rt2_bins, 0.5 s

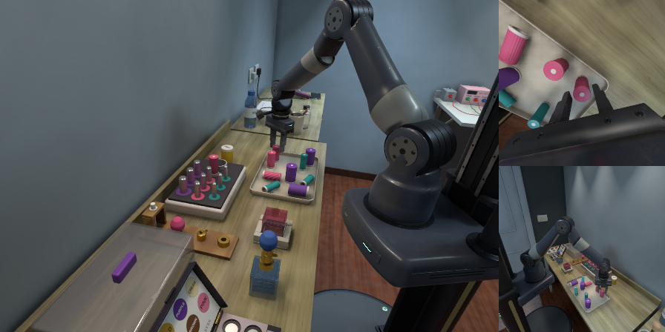R 263 -477 866, 0 0 -100, 51 -86 1, 41. Base. Camera 527 545 1344, -13 -87 -48, -99 13 4

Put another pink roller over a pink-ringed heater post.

0 128 128 121 128 128 128 205 128 128 128
